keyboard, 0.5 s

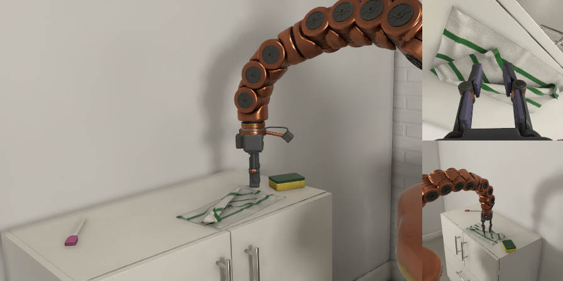R 101 379 1306, 0 100 0, -14 0 -99, 31. Camera 449, -1 20 98, 100 5 0

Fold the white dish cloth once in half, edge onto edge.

> d4 f2 w5 q2
